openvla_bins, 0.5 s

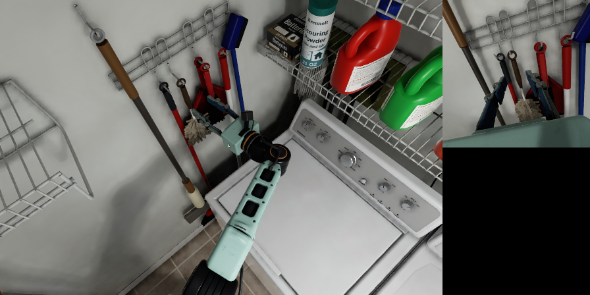R -49 -121 867, -69 -56 47, 71 -66 26, 53. Camera 1177, -13 -49 -86

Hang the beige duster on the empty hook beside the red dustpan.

147 144 115 128 127 127 118
